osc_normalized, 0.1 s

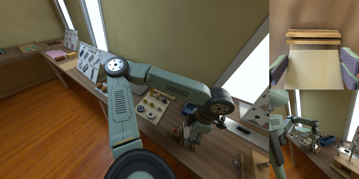R 460 -236 62, -2 -3 -100, -98 18 1, 83. Base. Camera 238 12 533, 73 10 -68, 14 -99 0

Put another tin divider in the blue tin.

[0.001, 0.003, -0.005, 0.104, -0.017, -0.012, -0.23, 0.000, 0.000, 0.000]
